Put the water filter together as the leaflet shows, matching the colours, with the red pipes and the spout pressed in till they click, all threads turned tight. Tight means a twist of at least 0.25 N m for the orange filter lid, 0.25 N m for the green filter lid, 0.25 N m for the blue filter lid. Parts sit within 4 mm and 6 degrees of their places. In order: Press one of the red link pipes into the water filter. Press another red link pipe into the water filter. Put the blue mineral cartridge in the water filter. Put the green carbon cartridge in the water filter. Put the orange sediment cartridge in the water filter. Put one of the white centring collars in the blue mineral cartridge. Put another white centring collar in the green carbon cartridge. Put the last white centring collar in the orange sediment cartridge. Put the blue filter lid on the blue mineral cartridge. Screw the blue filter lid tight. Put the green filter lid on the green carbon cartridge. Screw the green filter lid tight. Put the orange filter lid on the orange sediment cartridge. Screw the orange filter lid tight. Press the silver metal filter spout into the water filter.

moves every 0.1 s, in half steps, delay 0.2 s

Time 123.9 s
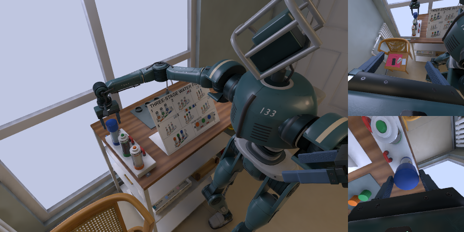C541 R412680450501600500417501444063e481621481 L558594315431560540569538562110e651611282

R501500502501508497500
R501500502499546498500
R501502502500586500492e498496501
R501502502499608498500
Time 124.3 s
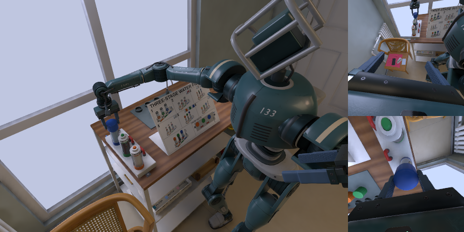C541 R412681450501600500417501444058e481622480 L558594315431560540569538562110e651611282

R501502502499614498500
R501502502499612498500
R501502502499612498500
R501502502499614498500
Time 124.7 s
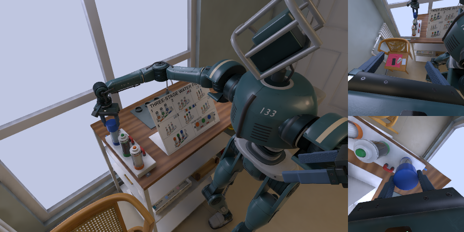C541 R412681450500600500401500517058e481621481 L558594315431560540569538562110e651610282

R501502502499614498500
R501502502499614498500
R501502502499612498500
R501502502499612498500e501494502
